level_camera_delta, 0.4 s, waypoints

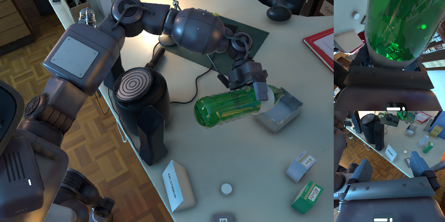R -173 596 57, 33 30 89, 93 -23 -27, 94. L 185 726 498, 11 35 -93, 55 -80 -24, 78. Camera 946, -7 83 55, 100 8 0

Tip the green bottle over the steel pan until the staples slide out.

R500500500 L524502514492508542496
